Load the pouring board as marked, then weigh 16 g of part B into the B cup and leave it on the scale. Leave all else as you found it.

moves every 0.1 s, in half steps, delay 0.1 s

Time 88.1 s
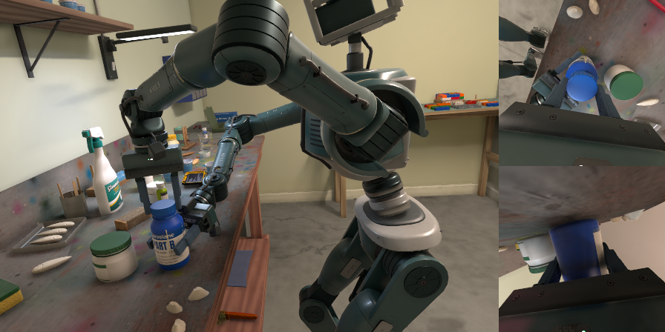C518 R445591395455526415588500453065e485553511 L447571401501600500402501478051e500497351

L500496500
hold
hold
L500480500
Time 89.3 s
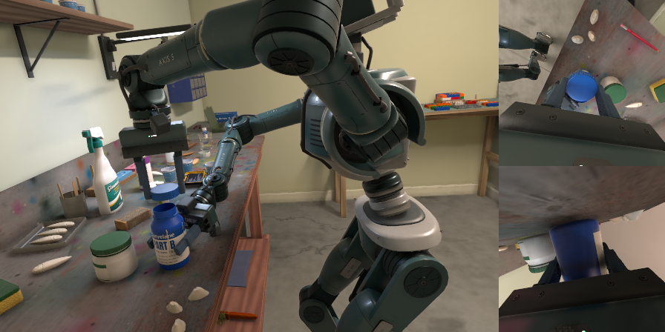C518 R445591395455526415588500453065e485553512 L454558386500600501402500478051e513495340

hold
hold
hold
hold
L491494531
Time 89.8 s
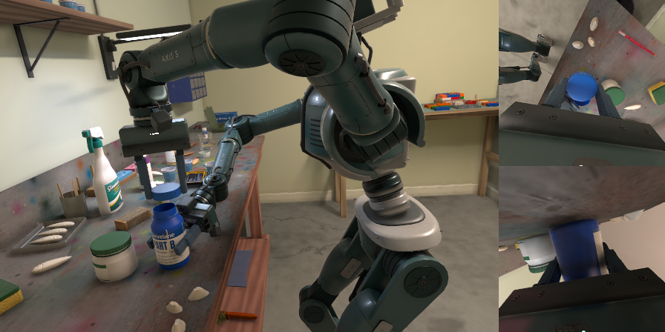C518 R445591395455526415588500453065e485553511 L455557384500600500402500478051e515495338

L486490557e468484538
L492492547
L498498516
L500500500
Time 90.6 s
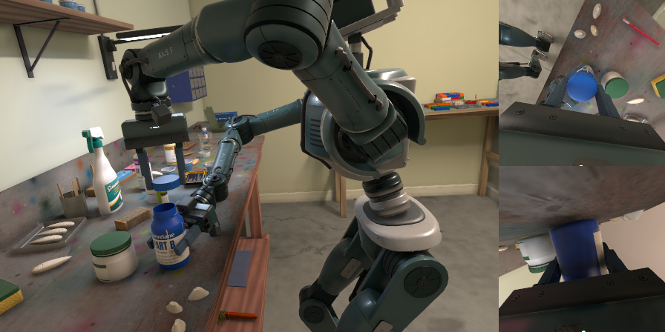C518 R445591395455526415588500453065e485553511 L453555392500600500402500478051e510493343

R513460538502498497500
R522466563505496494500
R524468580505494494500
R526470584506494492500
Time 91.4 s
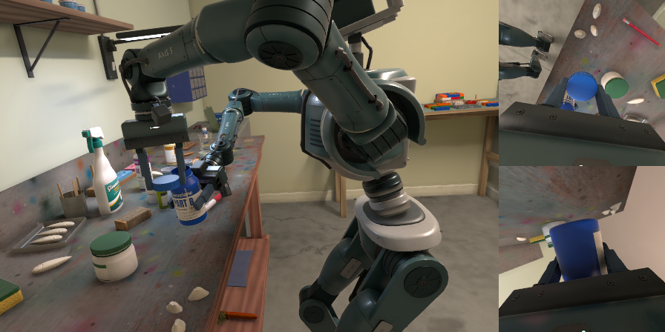C518 R453578422462535414590494458065e490531537 L453555392500600500402500478051e510493343

R524488600509492489500
R523490601509492489500
R524492602507492488500
R524492602507492488500
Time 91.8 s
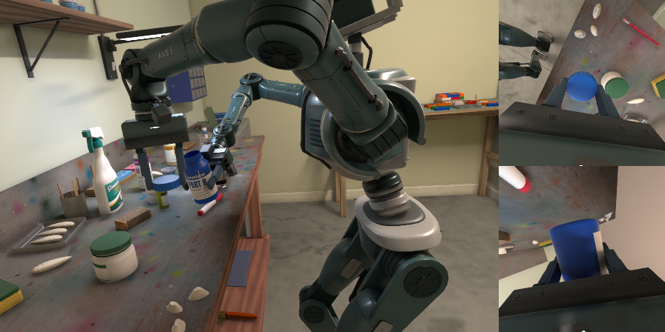C518 R458575444470543415592490462065e501519553 L453555392500600500402500478051e510493343

R524492602509492489500
R524492602509492489500
R524492602509492489500
R524490602509492489500e572494544
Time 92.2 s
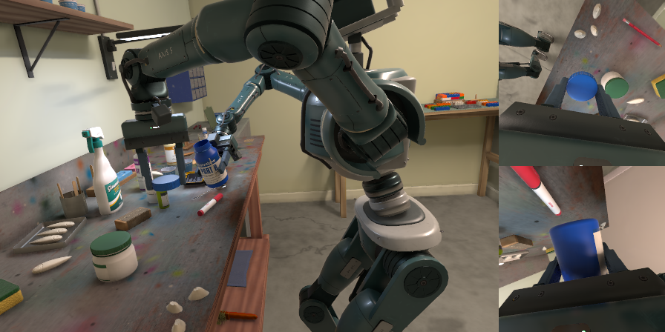C518 R464573466479549416593483467065e517512565 L453555392500600500402500478051e510493343

R523490604509494489500e574514545
R522492606509494489500e571534545
R522492606508492486500e566548542
R522494606508492486500e560552534
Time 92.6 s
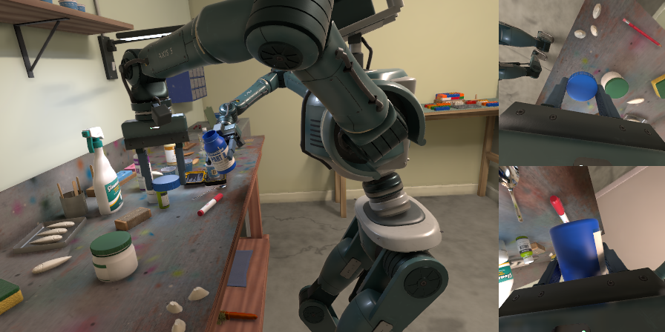C518 R469571488487555418593478470065e533515575 L453555392500600500402500478051e510493343

R520500604511492486500e543550523
R517506602512490484500e531540516
R513512601515488481500e509530507
R508518595514488478500e490516500
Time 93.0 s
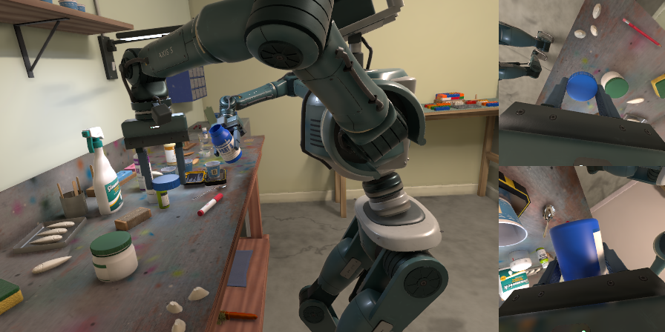C518 R473570507497561421592471474065e543525581 L453555392500600500402500478051e510493343

R503526591516486477500
R501530584516484477500
R498532577516486477500
R496532563516488479500
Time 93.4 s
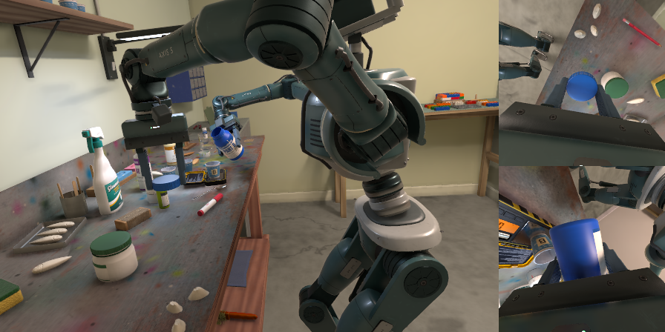C518 R474575529517568429588458480065e539526580 L453555392500600500402500478051e510493343

R492532537512490484500
R489528511507492491500
R493518499504496495500
hold
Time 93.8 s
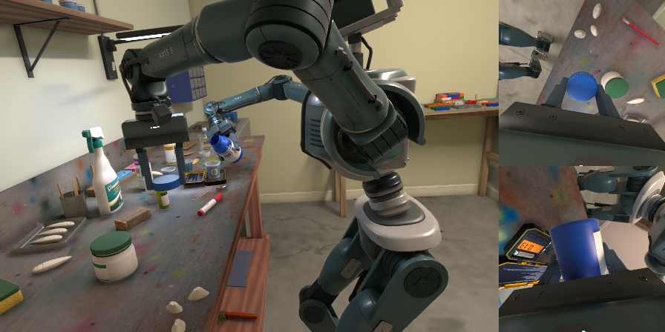C518 R473582538530571437584449483065e529526577 L453555392500600500402500478051e510493343

hold
hold
hold
R502502504509500492500
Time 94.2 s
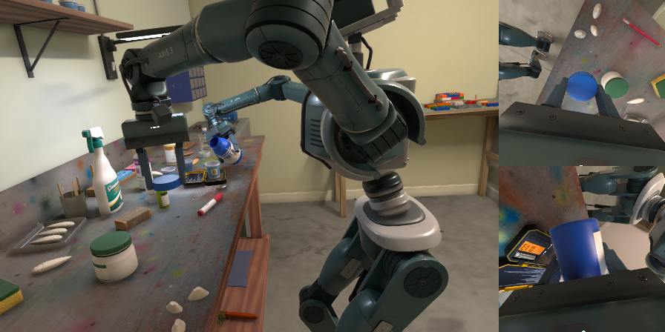C518 R472583538531571437584449482065e529526576 L453555392500600500402500478051e510493343

R508504506518500484500
R508506506521500483500e482496491
R506508505521500483500e480498490
R506508505518500484500
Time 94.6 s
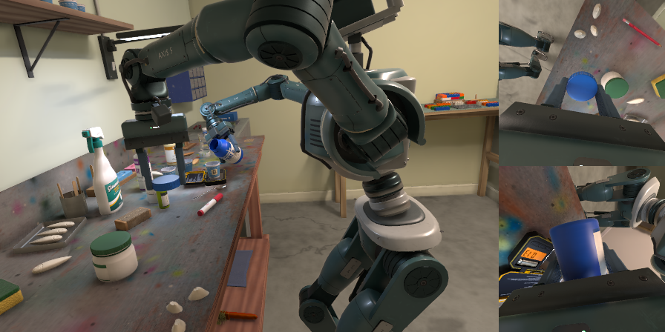C518 R473583539537575445579443477065e526525575 L453555392500600500402500478051e510493343

R504506505517500485500
R502500504514500485500
R502496504513500487500
R503494502512500491500
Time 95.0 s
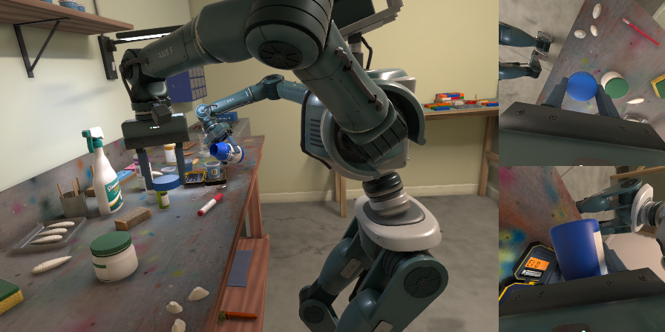C518 R474585540546576454572438469065e521524572 L453555392500600500402500478051e510493343

R502492501508500493500
R502494501505500494500
hold
R500498500501500498500
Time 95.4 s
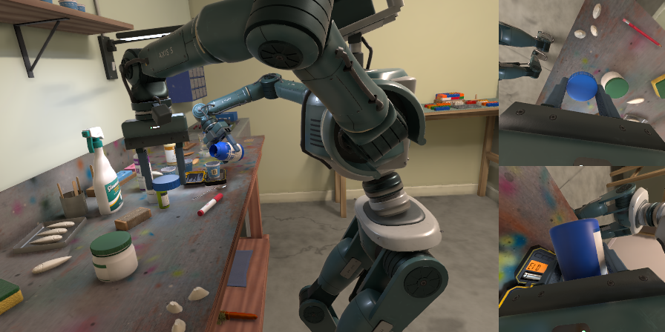C518 R475584540551576459568436465065e519523570 L453555392500600500402500478051e510493343

hold
hold
hold
hold
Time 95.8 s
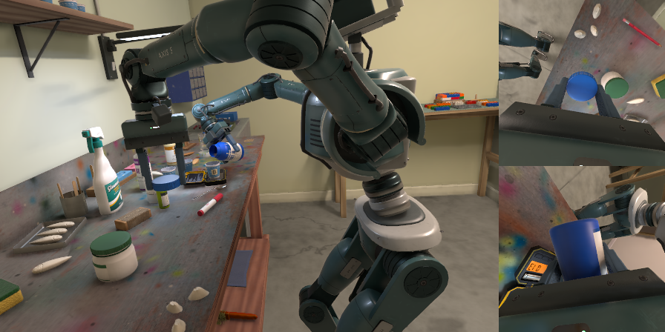C518 R475584540551576460568435465065e519523570 L453555392500600500402500478051e510493343

hold
hold
R500498500504500498500
R502498501505500496500
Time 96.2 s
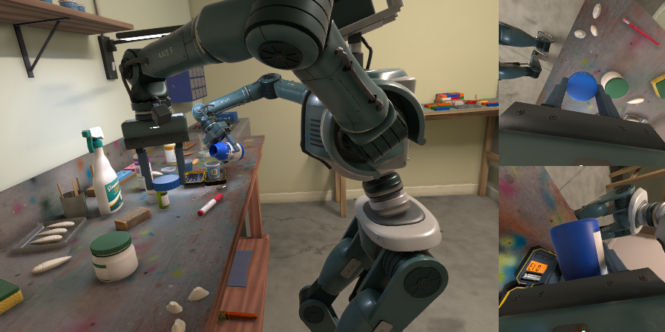C518 R475584540551576460568435465065e519523570 L453555392500600500402500478051e510493343

hold
R500498500
hold
hold
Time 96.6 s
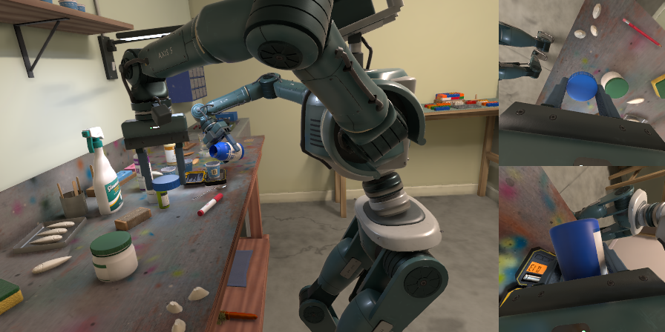C518 R475583541553576461567435463065e518523570 L453555392500600500402500478051e510493343

hold
hold
hold
R500496500502500497500
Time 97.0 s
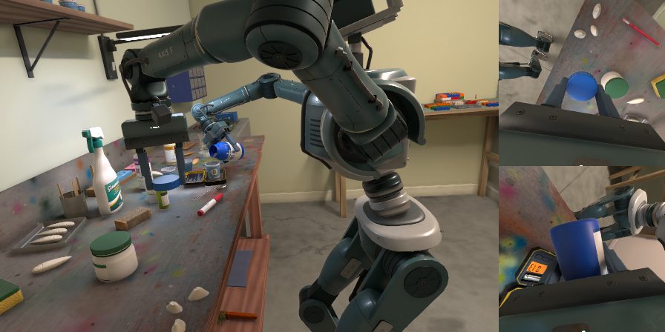C518 R475583540552576461567435463065e518523570 L453555392500600500402500478051e510493343

R500496500504500495500
hold
R502498501
hold
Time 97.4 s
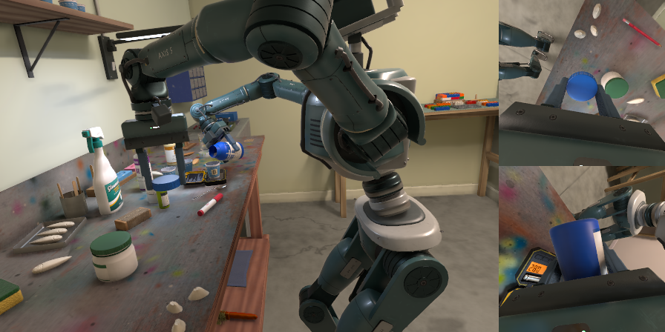C518 R475583540554575463565434462065e517522569 L453555392500600500402500478051e510493343

hold
hold
hold
hold
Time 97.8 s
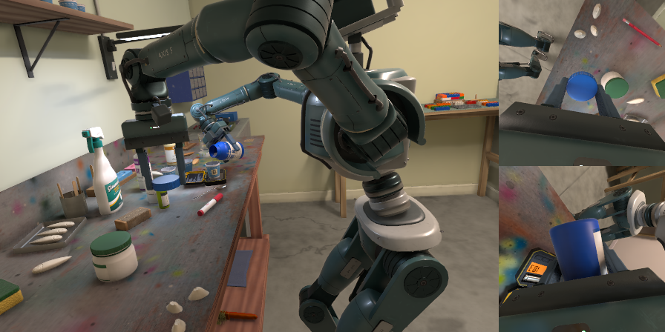C518 R475583541554575463565434462065e518522569 L453555392500600500402500478051e510493343

R500498500503500500500
R500496500504500498500
hold
hold
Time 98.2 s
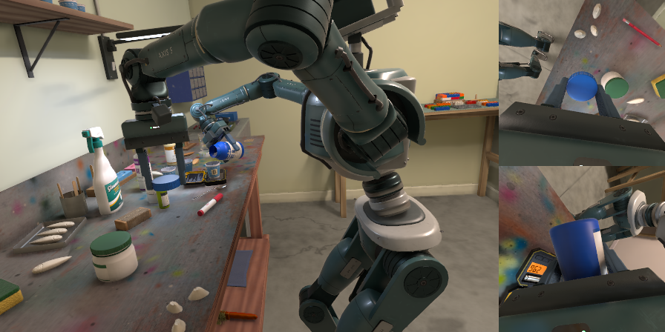C518 R475583541554576464565435461065e517522569 L453555392500600500402500478051e510493343

hold
hold
hold
hold
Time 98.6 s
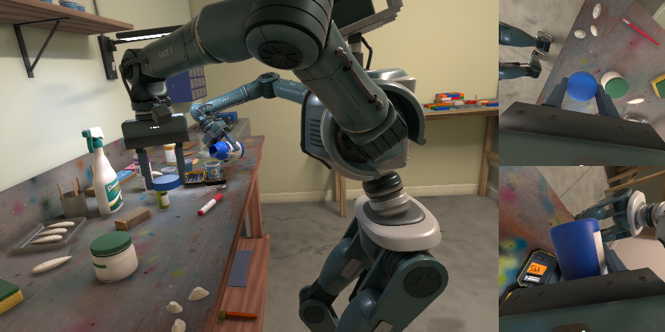C518 R475582541555576464565435461065e517522569 L453555392500600500402500478051e510493343

R500500500
hold
R500500500499500502500
hold
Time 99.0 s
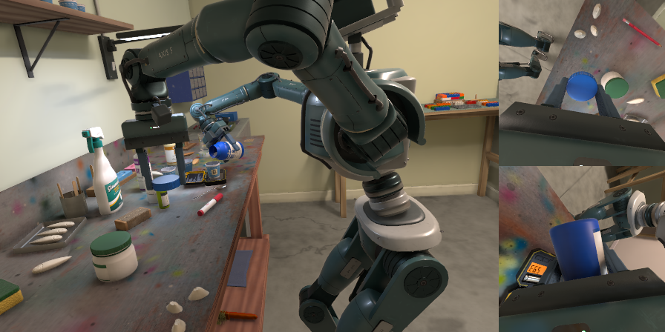C518 R475583541555576464565435461065e517522569 L453555392500600500402500478051e510493343

hold
hold
hold
hold
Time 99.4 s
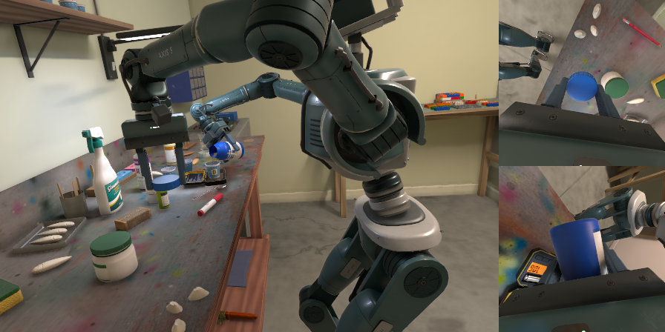C518 R475583541554576464565435461065e518522569 L453555392500600500402500478051e510493343

hold
hold
hold
hold
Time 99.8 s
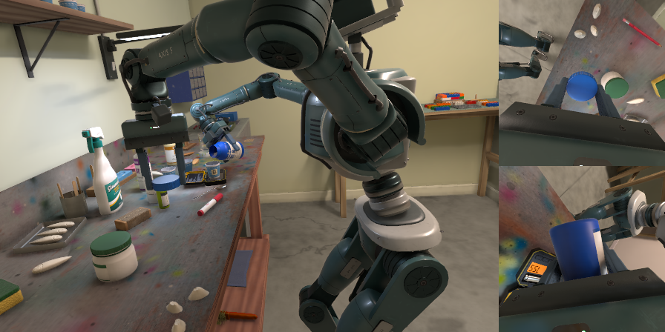C518 R475583541554576464565435461065e518522569 L453555392500600500402500478051e510493343

hold
hold
R500498500501500498500
hold
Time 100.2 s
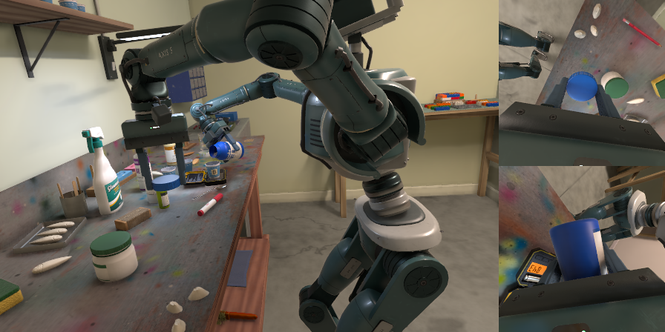C518 R475583541554576464565435461065e518522569 L453555392500600500402500478051e510493343

hold
hold
hold
hold
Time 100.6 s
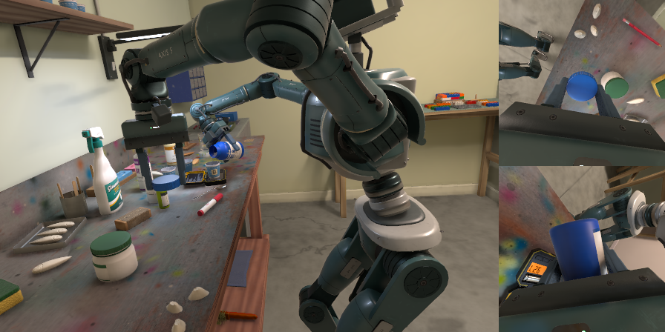C518 R475583541555576464565435461065e517522569 L453555392500600500402500478051e510493343

hold
hold
hold
hold
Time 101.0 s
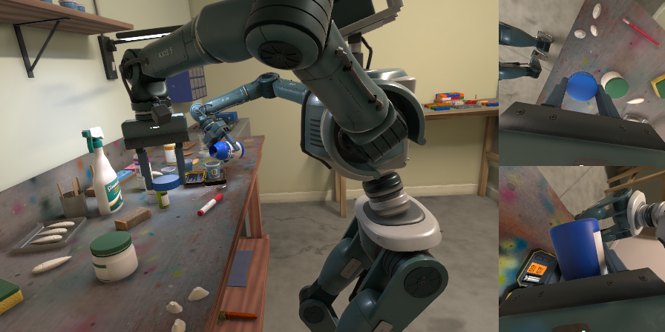C518 R475583541555576464565435461065e517522569 L453555392500600500402500478051e510493343

hold
hold
hold
hold
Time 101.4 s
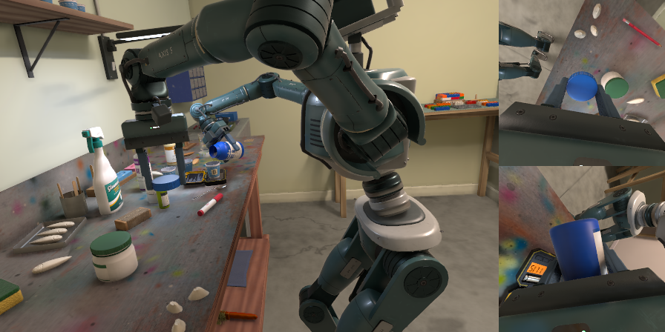C518 R475583541555576464565435461065e517522569 L453555392500600500402500478051e510493343

hold
hold
hold
hold
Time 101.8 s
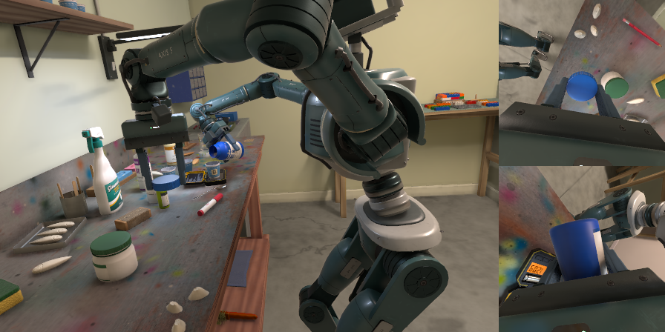C518 R475583541555576464565435461065e517522569 L453555392500600500402500478051e510493343

hold
hold
hold
hold
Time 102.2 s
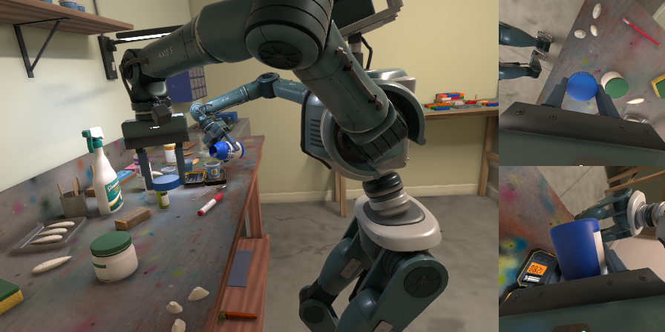C518 R475583541555576464565435461065e517522569 L453555392500600500402500478051e510493343

hold
hold
hold
hold
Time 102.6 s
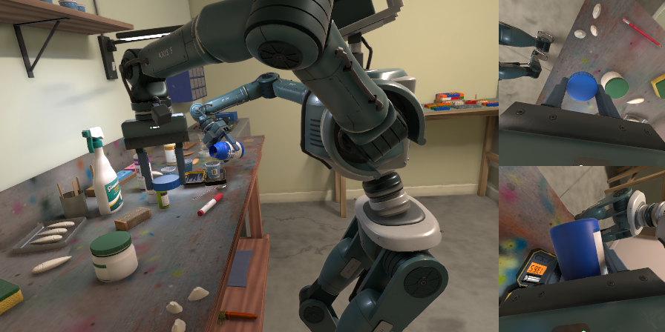C518 R475583541555576464565435461065e517522569 L453555392500600500402500478051e510493343

hold
hold
hold
hold
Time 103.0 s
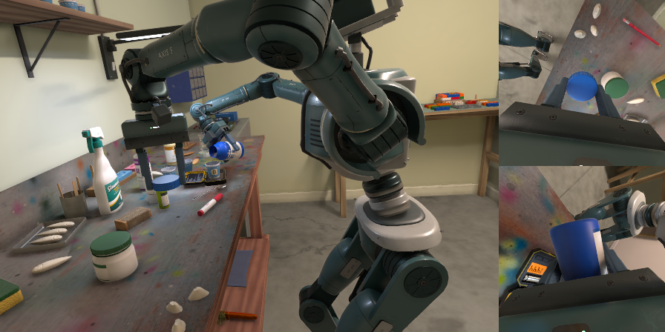C518 R475583541555576464565435461065e517522569 L453555392500600500402500478051e510493343

hold
hold
R500500500499500502500
R498504499491500508500
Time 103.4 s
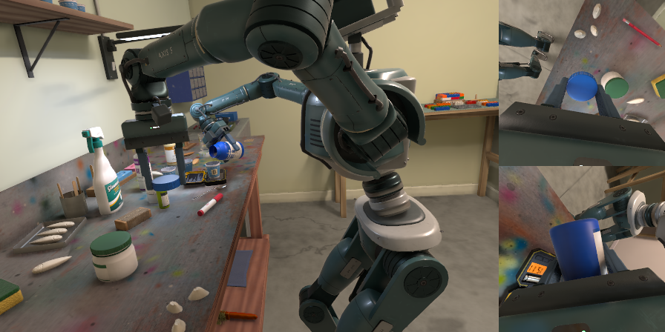C518 R475583541555576464565435461065e517522569 L453555392500600500402500478051e510493343

R497510498483500515500
R497510498483500515500
R498504499487500510500
R498500499
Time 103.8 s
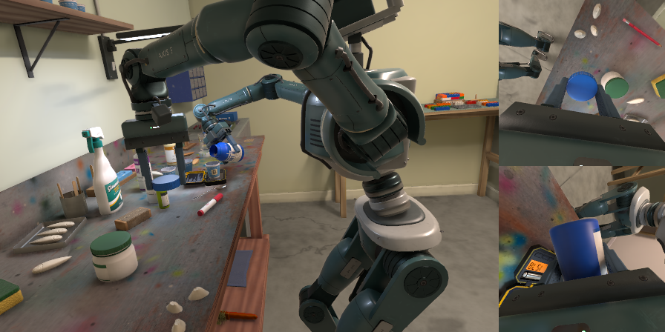C518 R475584540548576457570437467065e521524571 L453555392500600500402500478051e510493343

hold
hold
hold
hold
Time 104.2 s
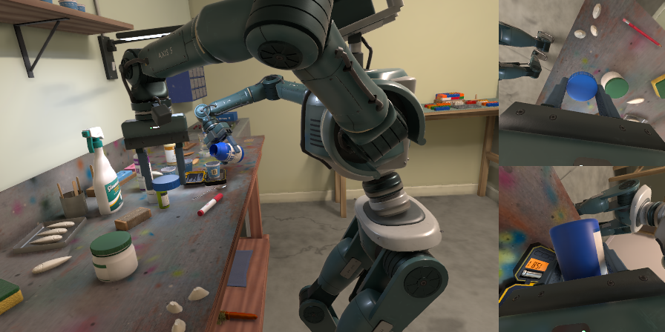C518 R474585540547576455571437469065e521525572 L453555392500600500402500478051e510493343

hold
hold
hold
hold
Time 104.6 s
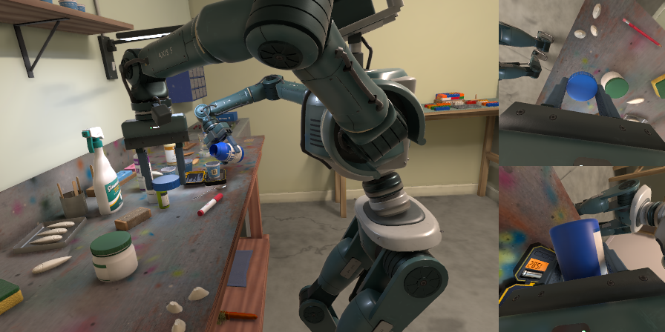C518 R474585540547576455571437469065e521525572 L453555392500600500402500478051e510493343

hold
hold
hold
hold
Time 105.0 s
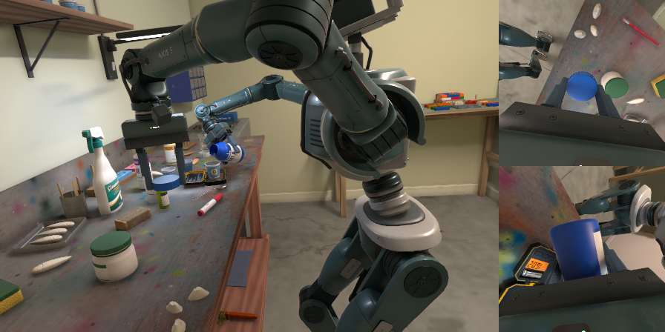C518 R474585540547576455571437469065e521525572 L453555392500600500402500478051e510493343

hold
hold
hold
hold
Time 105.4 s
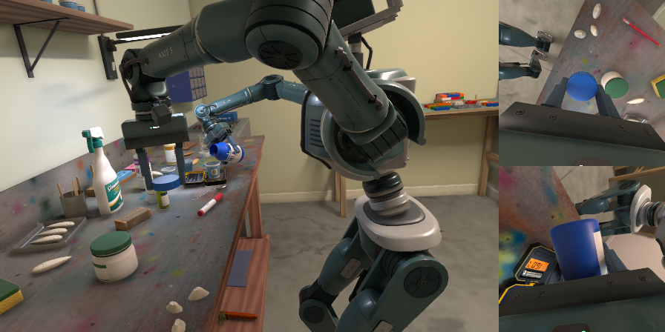C518 R474585540547576455571437469065e521524572 L453555392500600500402500478051e510493343

hold
hold
hold
R500498497491500508500
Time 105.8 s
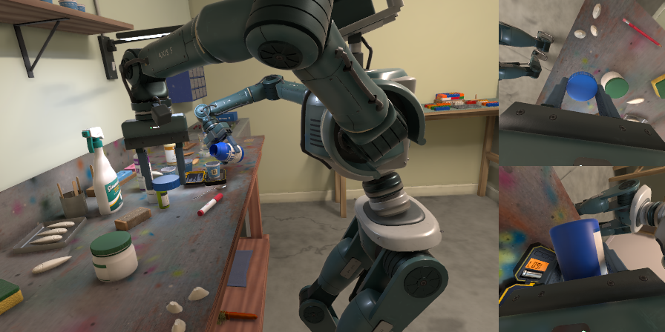C518 R474585540547576455571437469065e521524572 L453555392500600500402500478051e510493343

R496494495482500516500
R495492494480500520500
R494490495478500521500
R494484495477500520500
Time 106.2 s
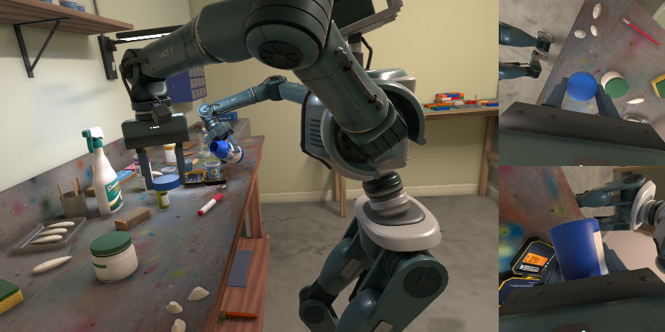C518 R474584539539575447577442475065e525526574 L453555392500600500402500478051e510493343

R498480496481500518500
R506476499485504516500
R511472499489508514500
R510468477489512517500
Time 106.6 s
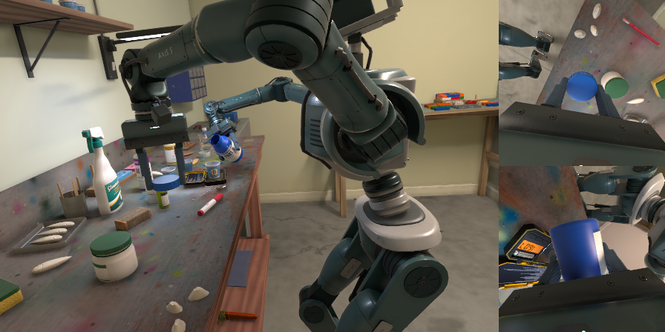C518 R474580538528571436585450482065e532528578 L453555392500600500402500478051e510493343

R506468449487514520500
R501470427484514523500e541504512
R497474416483514522500e534502509
R492478413484514521500
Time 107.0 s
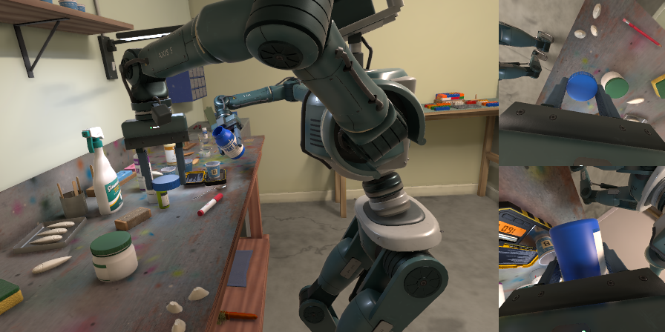C518 R475574528511568427590462478065e543529581 L453555392500600500402500478051e510493343

R489482410485514519500
R487488406488512519500
R485496399489510517500
R480502396489508514500
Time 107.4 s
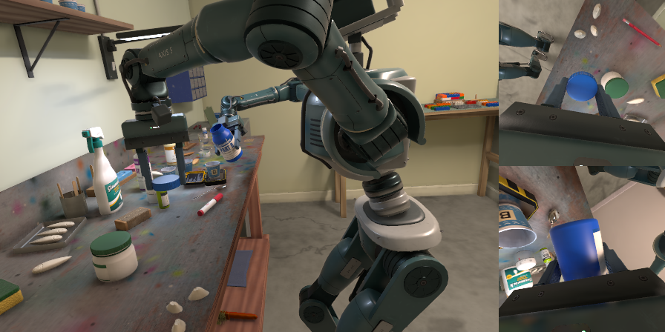C518 R473570509494560420592473472065e545530582 L453555392500600500402500478051e510493343

R475508395490508513500e447484484
R475512395491508511500
R476512398493506509500
R476512398491506511500
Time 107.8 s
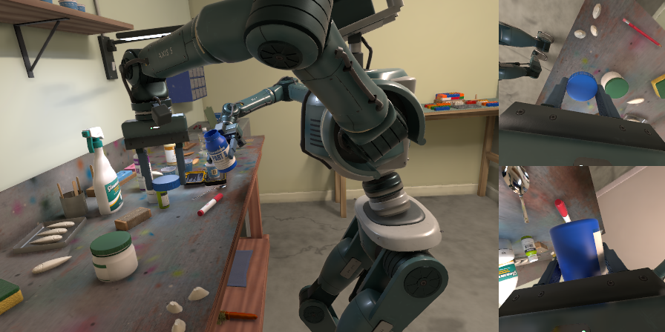C518 R468571486483553417593480468065e534528579 L453555392500600500402500478051e510493344

R474512396493508512500
R475512395494508511500
R475512395493508509500
R475510395491508511500
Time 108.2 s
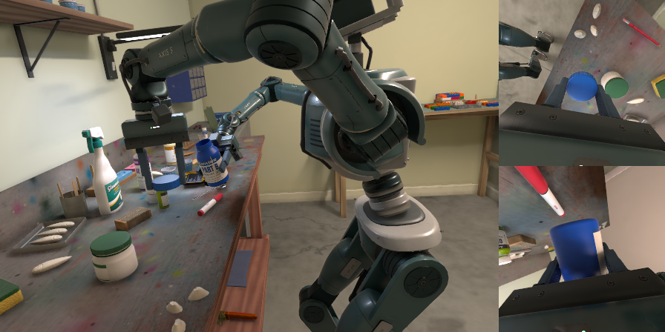C518 R463574463475547415592486465065e517526569 L453555392500600500402500478051e510493344

R475512395493506512500
R475512395493506512500
R474514396494508511500e430486395
R475516402494508511500e442498399
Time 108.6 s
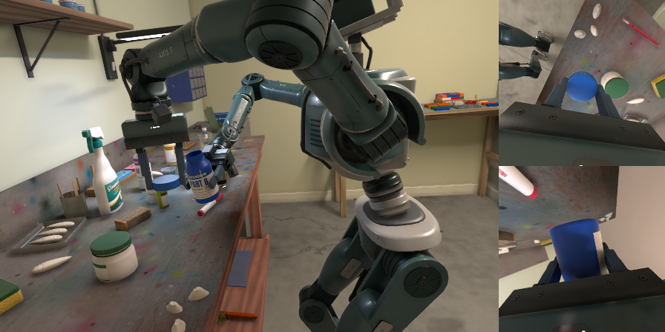C518 R457576441467539414592491461065e499521551 L453555392500600500402500478051e510493344

R475518405494506511500e450506398
R476518408494504508500
R476518413495504506500 L499500502
R477520416497504508500 L491508511
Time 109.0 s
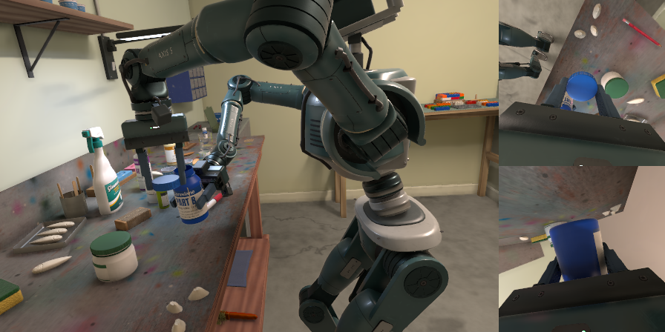C518 R452580420461533414590496457065e488522530 L453555392500600500402500478051e510493344

R475522418497504508500 L483514522
R474524419496504505500 L478518528
R478524427496504505500 L478520531
R486524449 L481518528
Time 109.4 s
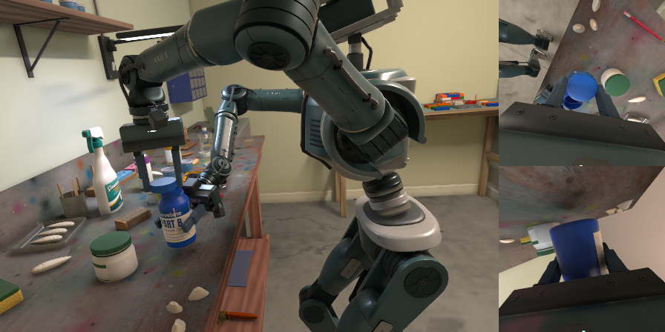C518 R447584402457528414589498454065e484529512 L450558396501600500402500478051e507493347

R494524472500502503500 L483514522
R496514489 L492506514
L498502506
hold
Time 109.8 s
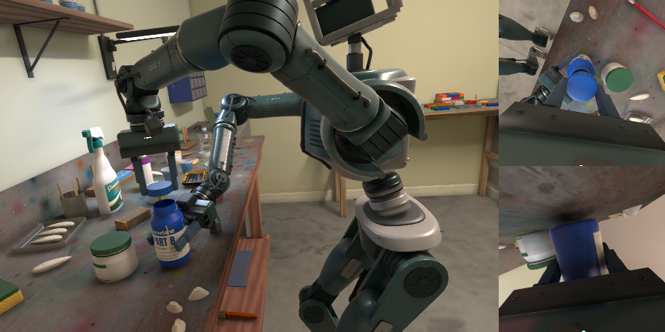C518 R445589395455526415588500453065e483534504 L447561401501600500402501478051e502493352

hold
R500502500
R500506500499500502500
R500508500
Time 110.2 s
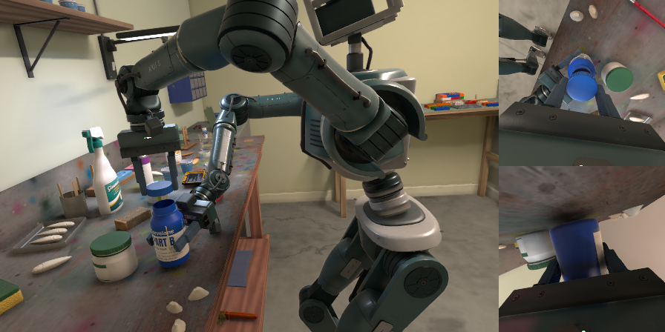C518 R445589395455527415588500453065e483535504 L447561401500600500402500478051e502493352

R500510500
R500510500
R500510500
R500500500
